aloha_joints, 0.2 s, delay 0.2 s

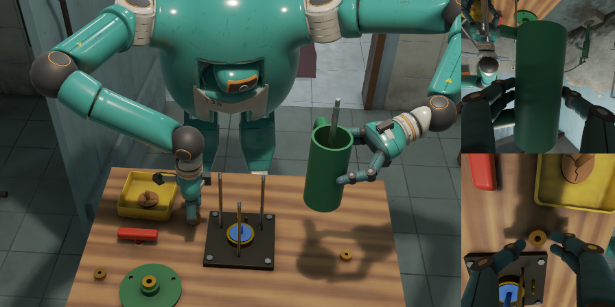R joints 120 55 -101 110 -81 67 77, 437 -98 42, -11 0 -99, -99 0 11, 38, tips 0 -28 145, 12 27 146, -12 27 147. L joints 117 96 -97 104 10 36 -7, 574 180 310, 36 -91 -22, 93 37 0, 67, tips 0 43 145, 12 -41 146, -12 -42 147. Torso joints 371. Base. Camera 1347 -26 1049, -74 1 -67, 3 100 -1
[2.047, 1.668, -1.687, 1.819, 0.174, 0.624, -0.118, 0.53, 0.000, 0.043, 0.145, 0.012, -0.041, 0.146, -0.012, -0.042, 0.147, 2.093, 0.951, -1.768, 1.926, -1.422, 1.161, 1.346, 0.30, 0.000, -0.028, 0.145, 0.012, 0.027, 0.146, -0.012, 0.027, 0.147, 0.371, 0.000, 0.000, 0.000]

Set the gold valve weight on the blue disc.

[2.053, 1.673, -1.687, 1.822, 0.172, 0.626, -0.107, 0.41, 0.000, -0.005, 0.127, 0.012, -0.001, 0.134, -0.012, 0.000, 0.135, 2.053, 0.930, -1.785, 1.912, -1.467, 1.130, 1.358, 0.30, 0.000, -0.028, 0.145, 0.012, 0.027, 0.146, -0.012, 0.027, 0.147, 0.371, 0.000, 0.000, 0.000]
